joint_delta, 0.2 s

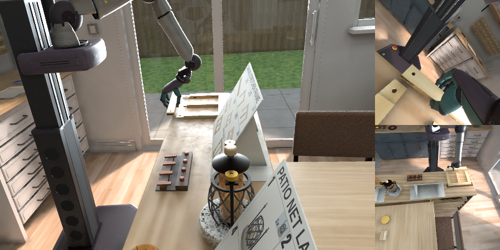R joints -30 79 -14 78 -141 -65 -8, 408 188 33, 0 15 -99, -100 3 1, 30, tips 15 24 124, 21 69 125, 5 70 125, -13 69 122, -27 67 109. Torso joints 917. Base. Camera 518 -1178 552, -3 91 -42, 100 0 -7

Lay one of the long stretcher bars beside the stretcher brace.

R497514497490510504495485t500527492i500485496m500492498r500494498l500500500 B500500500
